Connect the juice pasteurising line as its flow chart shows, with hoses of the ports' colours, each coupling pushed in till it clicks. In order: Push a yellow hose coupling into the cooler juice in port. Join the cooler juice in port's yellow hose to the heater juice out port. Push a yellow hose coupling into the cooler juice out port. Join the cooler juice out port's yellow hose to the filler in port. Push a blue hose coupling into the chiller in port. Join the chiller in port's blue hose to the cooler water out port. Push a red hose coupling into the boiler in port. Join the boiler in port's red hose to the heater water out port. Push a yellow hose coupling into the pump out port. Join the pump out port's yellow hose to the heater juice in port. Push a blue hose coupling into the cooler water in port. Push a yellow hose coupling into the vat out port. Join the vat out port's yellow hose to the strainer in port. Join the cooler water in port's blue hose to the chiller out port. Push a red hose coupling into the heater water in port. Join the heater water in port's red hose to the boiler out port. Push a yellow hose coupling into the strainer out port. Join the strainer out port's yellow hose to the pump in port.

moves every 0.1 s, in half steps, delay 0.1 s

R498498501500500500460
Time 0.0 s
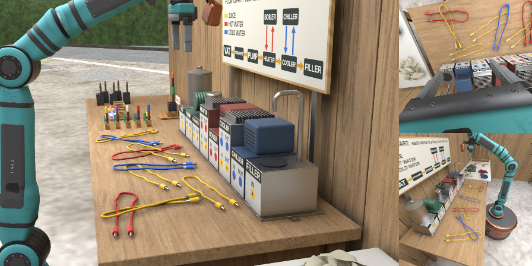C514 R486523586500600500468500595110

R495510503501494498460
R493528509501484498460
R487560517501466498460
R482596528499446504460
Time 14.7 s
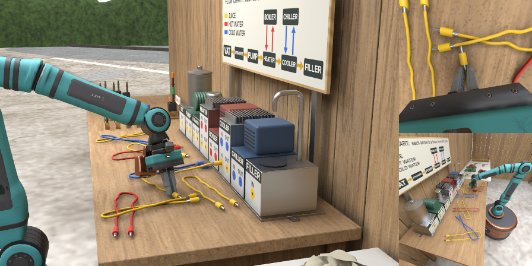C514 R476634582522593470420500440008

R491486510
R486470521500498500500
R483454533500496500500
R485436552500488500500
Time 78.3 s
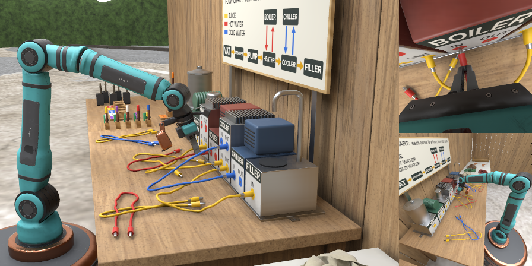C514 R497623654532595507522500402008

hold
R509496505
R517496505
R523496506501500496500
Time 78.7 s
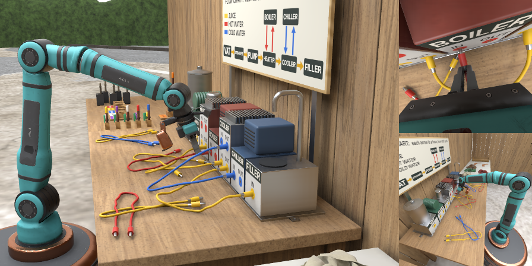C514 R497623655531595507522500402008

R525496507
R525496507502500494500
R529496508500500492500
hold
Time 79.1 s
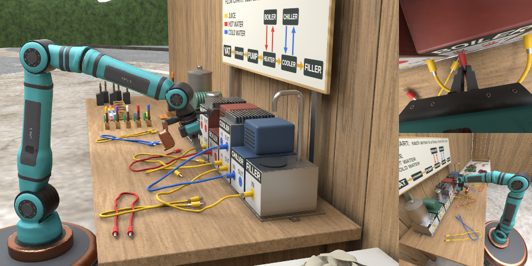C514 R499623655531595507522500403008

hold
R513496504
R506498502
R498498501502502494500
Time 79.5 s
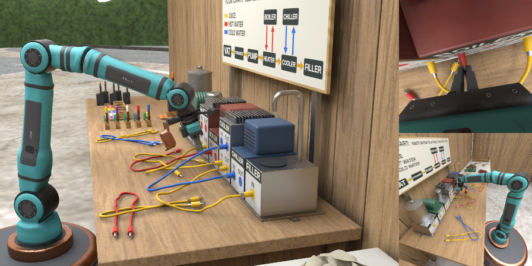C514 R500623655531595507523500403008

R492496500501500496500
R492496500
hold
R494496500500500500500
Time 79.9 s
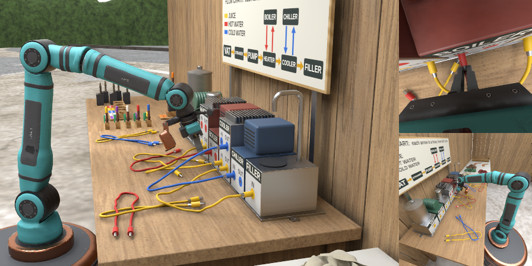C514 R500623655533594507523500403008

hold
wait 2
R498496501500500500500
hold
hold
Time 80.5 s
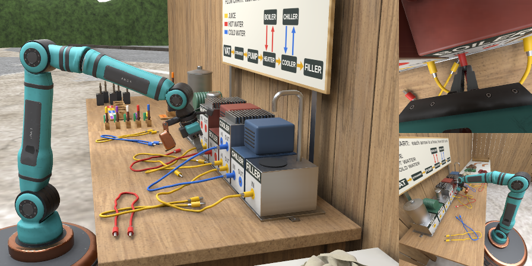C514 R500623655533594507523500403008

hold
R498496501
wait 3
R498498501500500500517
hold
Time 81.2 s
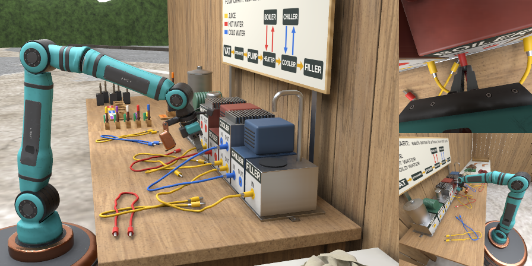C514 R500623655532594507523500403018

hold
hold
R496494499
R492486500
R487474501
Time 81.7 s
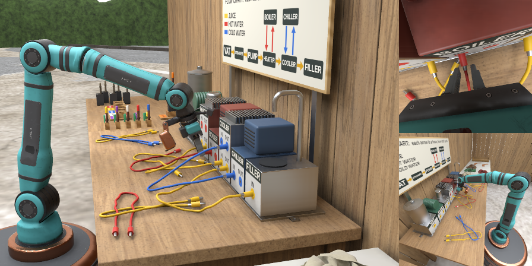C514 R500623655532594507523500403025

R481456503
R472444511500496500500
R458440532499486502500
R440444558499474502500
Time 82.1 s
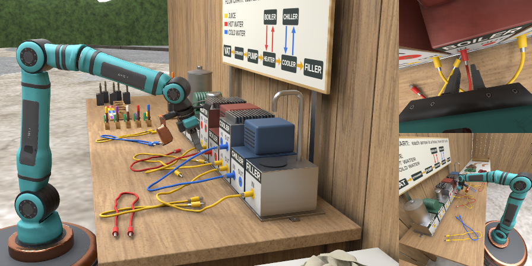C514 R497617656532594508524500403025

R423460589499460502500
R409474610499450502500
R402494622499446502500
R403512624499446502500
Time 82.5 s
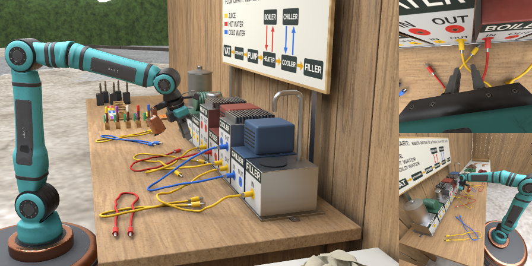C514 R483611672528595515548499412025

R408536615499450502500
R420554602499454504500
R439558576501466502500
R459550551501476502500
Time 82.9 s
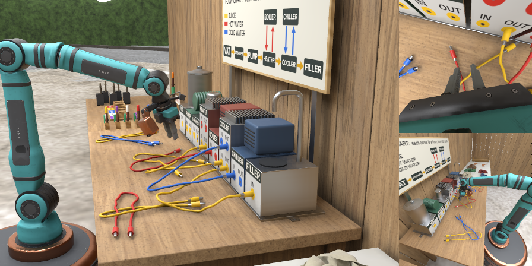C514 R470618690522595520569499427025

R476532527
hold
hold
hold
